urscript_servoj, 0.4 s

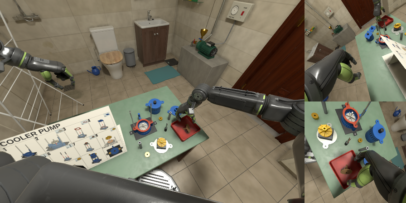R joints 83 33 -104 93 85 -64 -7, 448 -124 109, -18 -42 -89, 32 83 -46, 72, tips 15 5 124, 24 90 125, 6 93 125, -10 40 66, -21 39 60. L joints 127 95 -110 93 114 -80 -43, 384 481 337, 0 0 -100, -72 70 -1, 17, tips 15 -24 124, 15 -70 125, 7 -43 74, -10 -41 67, -21 -39 60. Torso joints 458. Base. Head 11 50. Camera 98 18 662, 63 12 -77, 19 -98 0
servoj([1.4547, 0.5689, -1.8120, 1.6260, 1.4917, -1.1091, -0.1234]) # right
rq_move(64) # right
set_thumb([0.015, 0.005, 0.124]) # right
set_index([0.024, 0.090, 0.125]) # right
set_middle([0.006, 0.093, 0.125]) # right
set_ring([-0.010, 0.040, 0.066]) # right
set_little([-0.021, 0.039, 0.060]) # right
servoj([2.2248, 1.6549, -1.9178, 1.6296, 1.9868, -1.4030, -0.7582]) # left
rq_move(209) # left
set_thumb([0.015, -0.024, 0.124]) # left
set_index([0.015, -0.070, 0.125]) # left
set_middle([0.007, -0.043, 0.074]) # left
set_ring([-0.010, -0.041, 0.067]) # left
set_little([-0.021, -0.039, 0.060]) # left
set_torso([0.458])
set_base([0.000, 0.000, 0.0000])
set_head([0.1956, 0.8730])

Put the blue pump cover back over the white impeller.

servoj([1.4544, 0.5726, -1.7875, 1.5772, 1.3468, -0.9664, 0.1041]) # right
rq_move(105) # right
set_thumb([0.015, 0.011, 0.124]) # right
set_index([0.024, 0.082, 0.125]) # right
set_middle([0.007, 0.084, 0.125]) # right
set_ring([-0.010, 0.040, 0.065]) # right
servoj([2.2232, 1.6554, -1.9201, 1.6268, 1.9877, -1.4009, -0.7627]) # left
set_little([-0.022, -0.039, 0.059]) # left
set_torso([0.459])
set_base([0.000, 0.000, -0.0001])
set_head([0.1938, 0.8727])
